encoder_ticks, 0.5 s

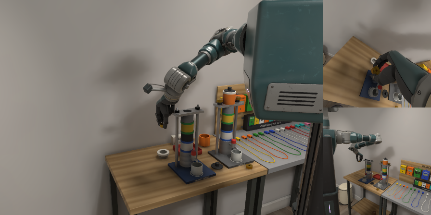R joints 87 78 -117 135 -145 90 -55, 378 -324 247, 0 1 -100, 54 -84 -1, 20, tips 15 29 124, 24 64 125, 6 65 125, -10 43 56, -22 42 51. Torso joints 857. Base. Camera 169 578 595, 22 -93 -29, -97 -23 -1
3036,2932,713,3583,402,3067,1423,20,15,29,124,24,64,125,6,65,125,-10,43,56,-22,42,51,857,0,0,2048

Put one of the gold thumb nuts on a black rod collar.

3145,3271,811,3585,524,2794,770,5,18,56,114,22,49,120,6,53,119,-10,43,56,-22,42,50,856,0,0,2048
